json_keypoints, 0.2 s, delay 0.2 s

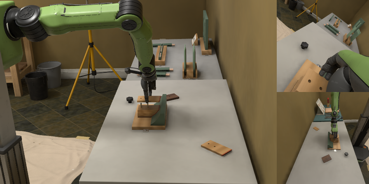R 418 -471 104, 0 0 -100, 98 18 0, 52, tips 14 11 125, 24 77 125, 6 78 125, -10 43 57. Base. Camera -1128 -934 771, 88 29 -37, 29 -96 -5
{"arm": {"points": [417.5, -471.0, 224.1, 382.3, -477.7, 104.1, 453.1, -464.5, 104.2], "thumb": [14.5, 10.6, 124.6], "index": [24.3, 77.5, 125.4], "middle": [5.8, 77.8, 125.3], "ring": [-9.8, 43.0, 56.6]}, "base": [0.0, 0.0, 0.000]}

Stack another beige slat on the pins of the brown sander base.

{"arm": {"points": [416.9, -469.2, 222.9, 388.9, -473.9, 102.9, 445.2, -464.4, 102.9], "thumb": [14.4, 18.6, 124.6], "index": [23.3, 72.5, 125.4], "middle": [6.4, 74.2, 124.4]}, "base": [-0.1, 0.0, 0.000]}
